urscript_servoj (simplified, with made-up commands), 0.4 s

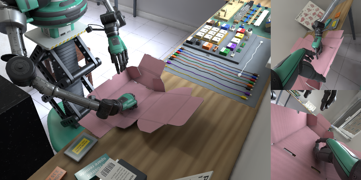R joints 53 34 -75 65 129 -51 -97, 487 -56 747, 3 37 -93, -2 93 37, 0, tips 33 78 95, 29 109 121, 5 41 64, -10 37 59, -22 38 54. L joints 12 27 -42 138 11 -85 20, 347 26 892, 8 2 -100, -83 55 -6, 83, tips 19 0 126, 22 -104 125, 4 -92 126, -12 -85 124, -26 -70 110. Torso joints 278. Base. Camera 942 -649 1535, -43 61 -67, 81 59 2
right: servoj([0.9229, 0.5887, -1.3055, 1.1294, 2.2525, -0.8847, -1.7017])
right: rq_move(255)
right: set_thumb([0.033, 0.078, 0.095])
right: set_index([0.029, 0.109, 0.121])
right: set_middle([0.005, 0.041, 0.064])
right: set_ring([-0.010, 0.037, 0.059])
right: set_little([-0.022, 0.038, 0.054])
left: servoj([0.2137, 0.4770, -0.7277, 2.4083, 0.1858, -1.4829, 0.3526])
left: rq_move(33)
left: set_thumb([0.019, 0.000, 0.126])
left: set_index([0.022, -0.104, 0.125])
left: set_middle([0.004, -0.092, 0.126])
left: set_ring([-0.012, -0.085, 0.124])
left: set_little([-0.026, -0.070, 0.110])
set_torso([0.278])
set_base([0.000, 0.000, 0.0000])

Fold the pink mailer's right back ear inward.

right: servoj([0.9346, 0.5777, -1.3495, 1.1218, 2.1985, -0.8584, -1.6723])
right: set_index([0.029, 0.082, 0.126])
left: servoj([0.2178, 0.4750, -0.7248, 2.4039, 0.1909, -1.4836, 0.3506])
left: rq_move(1)
left: set_thumb([0.015, 0.012, 0.123])
left: set_index([0.022, -0.105, 0.125])
left: set_middle([0.004, -0.106, 0.125])
left: set_ring([-0.012, -0.106, 0.122])
left: set_little([-0.028, -0.105, 0.102])
